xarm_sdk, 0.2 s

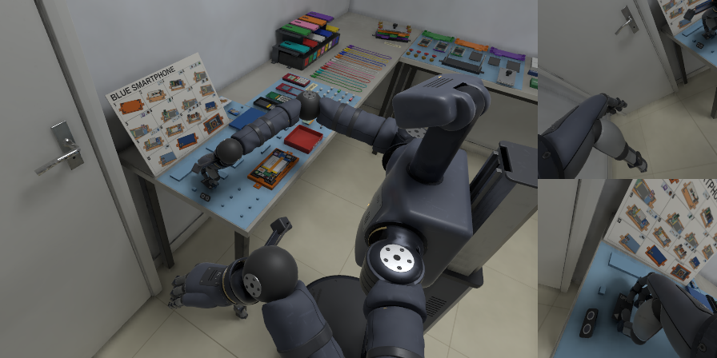R 639 -40 12, 0 0 -100, 89 -46 0, 8, tips 18 31 106, 18 64 108, 6 44 74, -10 40 66, -21 39 60. L 365 405 219, 0 0 -100, -100 0 0, 96, tips 15 12 123, 21 -106 124, 4 -106 125, -13 -107 122, -28 -104 102. Base. Camera 203 635 800, 23 -68 -69, -93 -37 7
right.set_servo_cartesian([639.1, -39.8, 12.4, -180.0, 0.1, 62.9])
right.set_gripper_position(70)
right.move_thumb(17.6, 30.7, 106.2)
right.move_index(17.6, 63.6, 107.8)
right.move_middle(6.4, 43.7, 73.9)
right.move_ring(-9.9, 40.1, 66.0)
right.move_little(-21.2, 39.0, 59.8)
left.set_servo_cartesian([364.5, 405.3, 218.8, 180.0, 0.0, -89.9])
left.set_gripper_position(850)
left.move_thumb(15.1, 12.0, 123.1)
left.move_index(21.1, -105.7, 124.2)
left.move_middle(4.0, -106.2, 125.3)
left.move_ring(-12.5, -106.9, 121.5)
left.move_little(-28.1, -104.4, 102.2)
base.move(0.0, 0.0, 0.0)

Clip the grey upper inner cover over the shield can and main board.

right.set_servo_cartesian([639.2, -39.6, 7.3, -180.0, 0.1, 62.9])
right.set_gripper_position(5)
right.move_thumb(17.6, 35.7, 106.2)
right.move_index(18.6, 58.6, 107.8)
right.move_middle(5.6, 43.7, 74.1)
right.move_ring(-9.8, 40.2, 66.5)
right.move_little(-20.6, 39.1, 59.7)
left.set_servo_cartesian([364.8, 405.4, 218.8, 180.0, 0.0, -89.9])
